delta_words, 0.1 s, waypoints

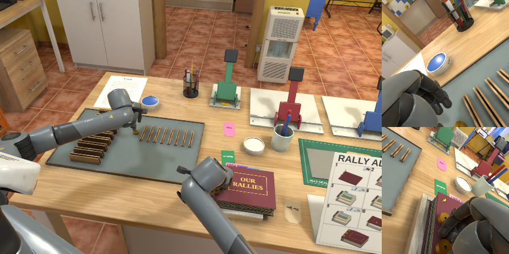R 101 778 586, 0 100 -2, 49 2 87, 30, tips 17 23 123, 26 70 125, 6 70 125, -13 40 66. L -213 800 941, -2 100 1, -10 1 -99, 37, tips 17 -20 124, 26 -73 125, 6 -73 125, -13 -40 67. Base. Camera 870, 2 65 76, 100 -3 0

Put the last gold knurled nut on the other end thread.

R near 2 ccw 50 tipleft 1t499500500i500500500m500501500r500500500 L right 1 open 1t499499500i500500500m500499500r500500500 B500500500
